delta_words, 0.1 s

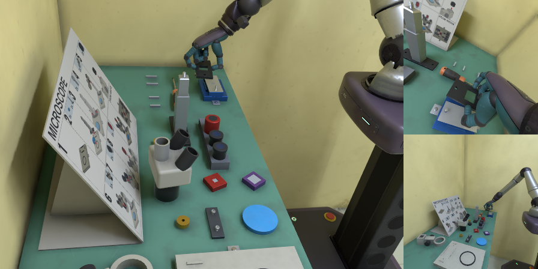R 62 560 1102, 1 98 -17, -100 0 -6, 28, tips 17 18 107, 16 77 108, 6 45 63, -10 43 56, -22 42 51. Base. Camera 637, 6 59 81, 99 -10 0

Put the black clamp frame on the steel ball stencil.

R right 33 down 18 away 8 ccw 6 close 15t501513496i502486496m500500500r500500500l500500500 B500500500
